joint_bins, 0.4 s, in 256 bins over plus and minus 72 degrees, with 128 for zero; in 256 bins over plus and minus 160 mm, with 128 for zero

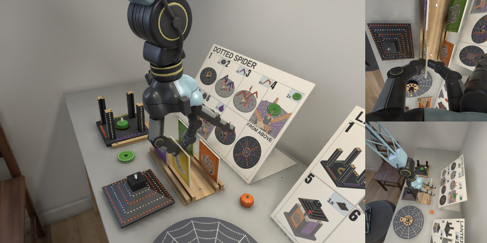R joints -6 38 -12 117 14 18 7, 677 -54 142, 15 -6 -99, 91 -38 16, 0, tips 0 -11 176, 30 125 157, 0 10 177, -30 123 159. Torso joints 598. Base. Camera 316 -330 479, 69 51 -52, 61 -79 3

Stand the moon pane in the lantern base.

136 117 146 131 115 136 97 0 128 128 128 128 128 128 128 128 128 128 128 128 128 128 128 128
